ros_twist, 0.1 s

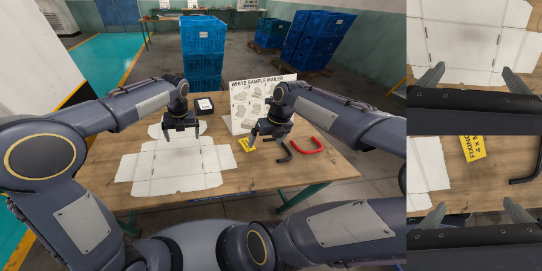R 371 -306 166, 0 0 -100, 0 -100 0, 110. L 445 25 169, 0 0 -100, 0 -100 0, 110. Base. Camera 51 -9 592, 68 -9 -73, -13 -99 0

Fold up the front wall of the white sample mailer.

right_twist: {linear: {x: 0.000, y: 0.007, z: 0.002}, angular: {x: 0.00, y: 0.00, z: 0.00}}
right_gripper: {position: 0.110}
left_twist: {linear: {x: 0.000, y: 0.007, z: 0.000}, angular: {x: 0.00, y: 0.00, z: 0.00}}
left_gripper: {position: 0.110}
cmd_vel: {linear: {x: -0.034, y: 0.187}, angular: {z: 0.00}}
